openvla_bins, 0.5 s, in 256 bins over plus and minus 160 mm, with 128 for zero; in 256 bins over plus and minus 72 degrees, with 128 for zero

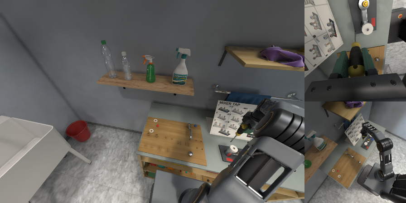R 573 167 624, 0 74 67, -22 65 -72, 31. Base. Camera 808, 0 -74 -68

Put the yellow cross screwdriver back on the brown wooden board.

63 115 174 128 76 80 59 128 128 128
